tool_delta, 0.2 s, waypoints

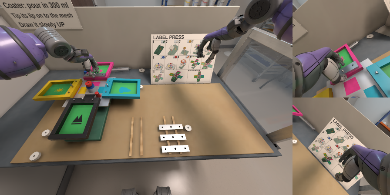R 281 236 454, 0 100 0, -29 0 96, 39, tips 15 20 124, 24 73 125, 6 74 125, -10 40 66. L -284 320 446, 3 100 2, 6 2 -100, 29, tips 15 -25 124, 24 -69 126, 7 -68 125, -11 -42 59. Base. Head -3 50. Camera 465, 0 76 65, 100 0 0

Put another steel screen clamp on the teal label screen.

R500500500500500500501t500499500i500500500m500500500r500500500 L509506483500499500502t500501500i499499499m499499500r501501505
